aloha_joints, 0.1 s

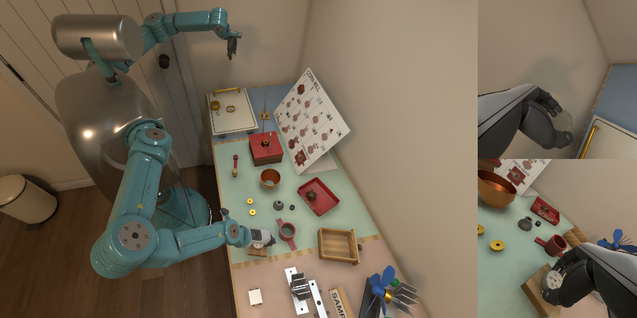R joints 72 127 -111 125 20 -21 80, 220 -567 831, 0 0 -100, 86 -50 0, 35, tips 16 21 124, 21 71 125, 4 71 125. L joints 111 20 -89 72 62 -98 88, 643 169 1068, 0 0 -100, -77 -64 0, 42, tips 15 -18 125, 21 -74 126, 4 -75 125. Torso joints 264. Base. Camera 50 -730 1666, 32 49 -81, 80 -59 -4
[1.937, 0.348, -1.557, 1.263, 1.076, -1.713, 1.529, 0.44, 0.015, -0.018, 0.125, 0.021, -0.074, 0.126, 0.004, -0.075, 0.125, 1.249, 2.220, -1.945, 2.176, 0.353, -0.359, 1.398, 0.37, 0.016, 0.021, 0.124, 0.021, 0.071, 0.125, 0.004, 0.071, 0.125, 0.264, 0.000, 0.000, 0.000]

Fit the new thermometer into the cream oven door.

[1.937, 0.349, -1.557, 1.264, 1.076, -1.713, 1.529, 0.29, 0.015, -0.029, 0.122, 0.021, -0.067, 0.124, 0.004, -0.071, 0.124, 1.189, 2.245, -1.880, 2.200, 0.394, -0.347, 1.388, 0.21, 0.016, 0.036, 0.121, 0.020, 0.063, 0.123, 0.004, 0.065, 0.123, 0.264, 0.000, 0.000, 0.000]
